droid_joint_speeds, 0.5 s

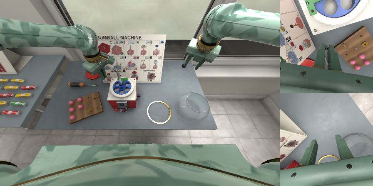R joints 108 52 -98 110 114 -104 -59, 514 -265 224, 19 -11 -98, -51 -86 0, 42. L joints 113 39 -117 102 120 -83 143, 498 198 158, -1 1 -100, -86 51 1, 8. Torso joints 280. Base. Head 0 60. Camera 157 -1 558, 50 0 -86, -1 -100 0

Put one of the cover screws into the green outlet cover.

[0.00, 0.00, 0.00, 0.00, 0.00, 0.00, 0.00, 0.61, 0.00, -0.38, 0.05, -0.13, 0.11, 0.01, 0.23, 1.00, 0.000, 0.000, 0.000, 0.000, 0.00, 0.00]
